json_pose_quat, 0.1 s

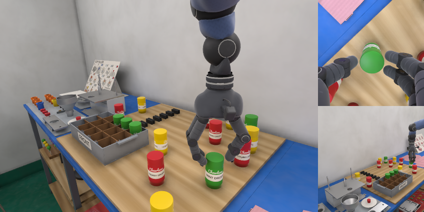R 712 -340 104, 0 0 -100, -82 57 0, 49, tips 0 -36 177, 15 35 178, -15 35 178. Base. Camera 373 -635 388, 49 81 -32, 85 -53 -5
{"arm": {"position": [0.712, -0.340, 0.104], "rotation": [0.002, 0.465, -0.885, -0.001], "gripper": 0.049, "thumb": [0.000, -0.036, 0.177], "index": [0.015, 0.035, 0.178], "middle": [-0.015, 0.035, 0.178]}, "base": [0.000, 0.000, 0.000]}

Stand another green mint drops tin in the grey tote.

{"arm": {"position": [0.711, -0.340, 0.099], "gripper": 0.040, "thumb": [0.000, -0.031, 0.176], "index": [0.015, 0.030, 0.178], "middle": [-0.015, 0.030, 0.178]}}
